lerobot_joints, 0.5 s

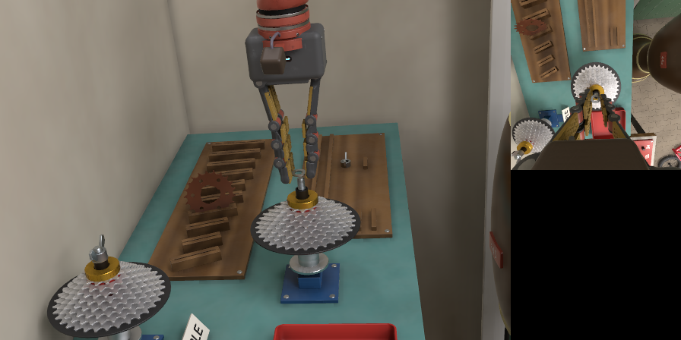R joints -5 -4 39 106 0 39 102, 472 42 188, 0 0 -100, -99 13 0, 17. Torso joints 255. Base. Camera 446 867 577, 9 -90 -43, -99 -4 -12
{"j1.pos": -5.3, "j2.pos": -4.2, "j3.pos": 39.2, "j4.pos": 105.6, "j5.pos": 0.2, "j6.pos": 39.4, "j7.pos": 102.3, "grip.pos": 13, "t1.pos": 254.8, "forward.pos": 0.0, "left.pos": 0.0, "turn_left.pos": 0.0}

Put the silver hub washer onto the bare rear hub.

{"j1.pos": -5.2, "j2.pos": -4.1, "j3.pos": 39.5, "j4.pos": 105.8, "j5.pos": 0.2, "j6.pos": 38.8, "j7.pos": 102.3, "grip.pos": 10, "t1.pos": 254.8, "forward.pos": 0.0, "left.pos": 0.0, "turn_left.pos": 0.0}
